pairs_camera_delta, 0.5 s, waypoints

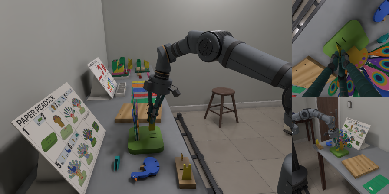R 26 103 897, -20 93 30, 5 32 -95, 9. Base. Camera 476, -4 -95 -32

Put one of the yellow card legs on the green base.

position x=+0 y=+6 z=+2 rotation rx=+0.2 ry=+0.0 rz=+0.2 grip=-2 | base forward=+0 left=+0 turn_left=+0.0
